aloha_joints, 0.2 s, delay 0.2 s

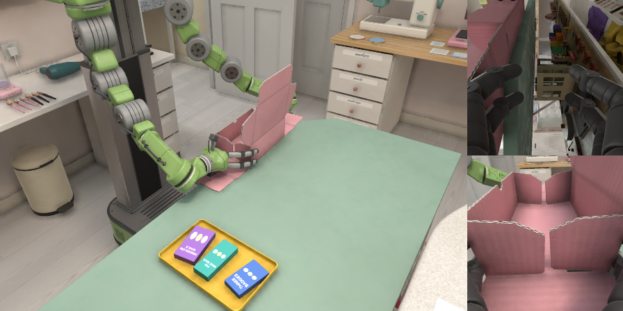R joints 15 12 43 28 126 -131 39, 559 -76 835, -1 99 -17, 100 1 0, 126, tips 18 -75 142, 18 80 141, -18 80 140, -18 -76 144. L joints 40 22 17 25 131 -140 -64, 505 254 733, 30 -95 -5, -2 5 -100, 50, tips 18 33 147, 18 -33 147, -18 -33 147, -18 33 147. Torso joints 589. Base. Camera 1199 -888 1517, -51 64 -57, 79 61 -3
[0.704, 0.385, 0.300, 0.440, 2.287, -2.449, -1.118, 0.40, 0.018, 0.033, 0.147, 0.018, -0.033, 0.147, -0.018, -0.033, 0.147, -0.018, 0.033, 0.147, 0.258, 0.216, 0.759, 0.497, 2.198, -2.284, 0.678, 1.00, 0.018, -0.075, 0.142, 0.018, 0.080, 0.141, -0.018, 0.080, 0.140, -0.018, -0.076, 0.144, 0.589, 0.000, 0.000, 0.000]

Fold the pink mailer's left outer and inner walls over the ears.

[0.703, 0.200, 0.590, 0.534, 2.409, -2.567, -0.837, 0.13, 0.018, 0.015, 0.143, 0.018, -0.009, 0.141, -0.018, -0.009, 0.141, -0.018, 0.008, 0.141, 0.258, 0.217, 0.757, 0.496, 2.198, -2.284, 0.676, 0.99, 0.018, -0.069, 0.144, 0.018, 0.066, 0.147, -0.018, 0.052, 0.148, -0.018, -0.042, 0.151, 0.589, 0.000, 0.000, 0.000]
